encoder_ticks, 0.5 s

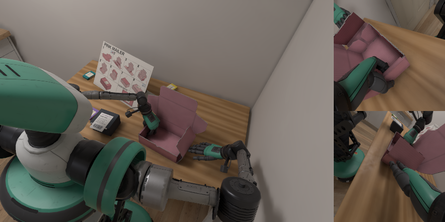R joints -50 97 20 88 137 -56 -97, 360 -443 58, -2 -5 -100, 27 96 -5, 33, tips 55 104 74, 28 149 89, 5 155 100, -17 145 97, -40 123 85. L joints 68 7 -88 65 89 -65 -56, 439 -86 21, 8 21 -97, 33 92 22, 5, tips 14 -33 123, 24 -54 124, 6 -52 123, -10 -43 56, -22 -42 51. Torso joints 357. Base. Camera -160 -376 937, 64 20 -74, 37 -93 6
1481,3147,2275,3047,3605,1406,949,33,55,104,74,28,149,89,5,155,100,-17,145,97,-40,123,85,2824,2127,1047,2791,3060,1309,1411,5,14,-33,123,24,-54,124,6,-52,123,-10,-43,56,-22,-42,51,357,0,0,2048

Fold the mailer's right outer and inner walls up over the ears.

1472,3159,2274,3045,3610,1416,948,29,55,104,74,26,141,99,4,154,101,-17,145,97,-40,123,85,2819,2119,1046,2777,3062,1311,1401,0,11,-52,116,22,-48,122,5,-51,123,-10,-43,56,-22,-42,52,356,0,0,2048
